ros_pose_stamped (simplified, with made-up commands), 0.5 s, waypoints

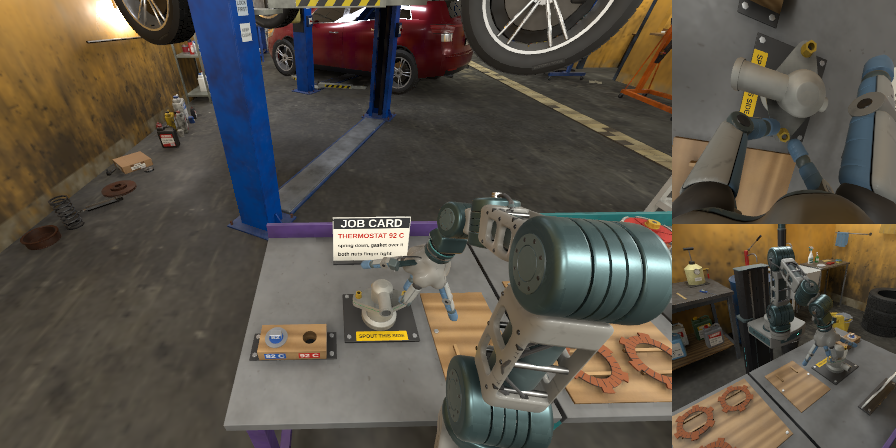R 506 -37 964, 14 24 -96, 87 -49 0, 21, tips 0 -20 157, 121 0 141, 0 20 157, -121 0 141. Base. Camera 26 158 1557, 79 -3 -61, -4 -100 0
pose: {position: {x: 0.5057, y: -0.0367, z: 0.9642}, orientation: {x: -0.855, y: -0.499, z: -0.124, w: 0.070}}
gripper: {position: 0.0214}
thumb: {thumb_x: 0.0000, thumb_y: -0.0202, thumb_z: 0.1570}
index: {index_x: 0.1209, index_y: 0.0000, index_z: 0.1410}
middle: {middle_x: 0.0000, middle_y: 0.0203, middle_z: 0.1568}
ring: {ring_x: -0.1213, ring_y: 0.0000, ring_z: 0.1407}
base: {forward: 0.0000, left: 0.0000, turn_left: 0.000}

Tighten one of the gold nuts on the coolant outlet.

pose: {position: {x: 0.5087, y: -0.0360, z: 0.9636}, orientation: {x: -0.454, y: -0.868, z: -0.091, w: 0.180}}
gripper: {position: 0.0203}
thumb: {thumb_x: 0.0000, thumb_y: -0.0191, thumb_z: 0.1570}
index: {index_x: 0.1235, index_y: 0.0000, index_z: 0.1384}
middle: {middle_x: 0.0000, middle_y: 0.0180, middle_z: 0.1574}
ring: {ring_x: -0.1240, ring_y: 0.0000, ring_z: 0.1380}
